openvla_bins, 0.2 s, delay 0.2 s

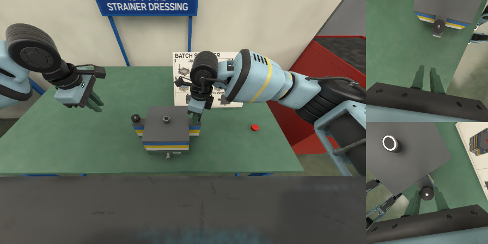R 56 -21 496, -1 57 82, 36 -77 53, 33. L -304 -56 438, 1 45 89, 1 89 -45, 16. Base. Head 0 54. Camera 569, 0 -58 -81

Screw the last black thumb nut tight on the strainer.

128 128 128 127 172 187 1 128 128 128 128 128 128 37 128 128 128 128 128
